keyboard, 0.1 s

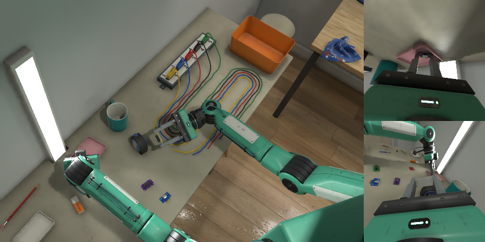R 61 1095 589, -86 17 -48, -49 -49 72, 44. L -204 1196 539, -13 81 57, -98 0 -21, 28. Camera 1219, 11 85 51, 99 -13 0

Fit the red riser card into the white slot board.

R> x10 L> r4
